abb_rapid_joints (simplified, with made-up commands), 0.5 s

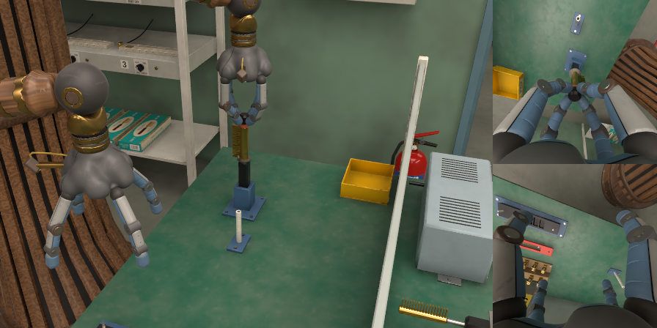R joints 42 38 -77 91 37 -99 -51, 659 -159 973, 0 0 -100, 0 100 0, 195, tips 0 -110 179, 109 0 179, 0 109 179, -109 0 179. L joints -49 77 115 111 -67 -72 19, 573 286 1032, 0 0 -100, -3 -100 0, 19, tips 0 18 178, 19 0 178, 0 -20 178, -20 -1 178. Torso joints 599. Camera 1369 -505 1550, -61 61 -50, 71 70 -1
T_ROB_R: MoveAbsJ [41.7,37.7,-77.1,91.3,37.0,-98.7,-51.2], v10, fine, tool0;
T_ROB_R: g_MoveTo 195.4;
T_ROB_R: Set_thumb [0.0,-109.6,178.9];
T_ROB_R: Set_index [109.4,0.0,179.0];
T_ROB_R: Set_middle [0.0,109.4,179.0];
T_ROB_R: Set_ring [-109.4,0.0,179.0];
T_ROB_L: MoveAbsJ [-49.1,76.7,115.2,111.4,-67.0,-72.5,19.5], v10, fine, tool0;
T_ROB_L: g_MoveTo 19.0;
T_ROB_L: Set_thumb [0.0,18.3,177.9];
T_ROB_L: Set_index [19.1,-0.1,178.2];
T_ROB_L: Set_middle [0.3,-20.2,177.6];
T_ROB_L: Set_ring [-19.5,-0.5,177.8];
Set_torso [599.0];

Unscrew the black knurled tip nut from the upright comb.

T_ROB_L: MoveAbsJ [-46.9,81.4,118.6,111.5,-69.7,-67.3,56.1], v40, fine, tool0;
T_ROB_L: g_MoveTo 4.1;
T_ROB_L: Set_thumb [0.0,0.6,167.5];
T_ROB_L: Set_index [-6.9,-3.6,162.2];
T_ROB_L: Set_middle [-1.9,4.8,162.5];
T_ROB_L: Set_ring [5.5,3.0,162.8];
